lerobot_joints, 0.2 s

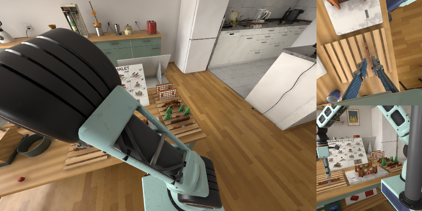R joints -70 31 -18 93 11 58 -45, 312 437 878, 0 -1 -100, -100 -6 0, 20. Torso joints 250. Base. Camera -2 119 1387, 68 -15 -72, -21 -98 0
{"j1.pos": -70.4, "j2.pos": 31.0, "j3.pos": -18.1, "j4.pos": 92.9, "j5.pos": 10.9, "j6.pos": 58.2, "j7.pos": -44.6, "grip.pos": 14, "t1.pos": 249.8, "forward.pos": 0.0, "left.pos": 0.0, "turn_left.pos": 0.0}

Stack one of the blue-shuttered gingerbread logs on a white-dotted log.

{"j1.pos": -70.6, "j2.pos": 31.5, "j3.pos": -17.9, "j4.pos": 93.4, "j5.pos": 10.9, "j6.pos": 56.6, "j7.pos": -44.2, "grip.pos": 14, "t1.pos": 249.5, "forward.pos": -0.1, "left.pos": 0.2, "turn_left.pos": 0.0}
